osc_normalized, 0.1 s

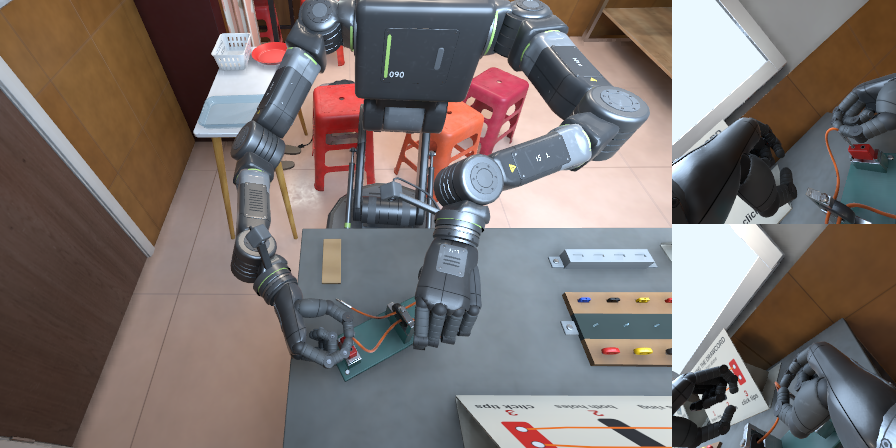R 736 -95 90, 11 99 -10, 99 -12 0, 0, tips 17 38 107, 19 51 108, 7 44 67, -10 42 59, -21 41 54. L 729 -7 114, 47 -8 -88, -85 21 -48, 6, tips 17 -32 107, 18 -62 108, 6 -43 74, -10 -40 66, -21 -39 60. Base. Camera 903 -95 593, -60 -8 -80, -10 99 -2

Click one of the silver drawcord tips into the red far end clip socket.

[0.000, -0.004, -0.004, 0.000, 0.000, 0.000, 1.00, 0.000, 0.000, 0.000, 0.000, 0.000, 0.000, 0.000, 0.000, 0.000, 0.000, 0.000, 0.000, 0.000, 0.000, 0.000, 0.000, 0.000, 0.000, 0.000, 0.000, 0.000, 0.87, 0.000, 0.000, 0.000, 0.000, 0.000, 0.000, 0.000, 0.000, 0.000, 0.000, 0.000, 0.000, 0.000, 0.000, 0.000, 0.000, 0.000, 0.000]
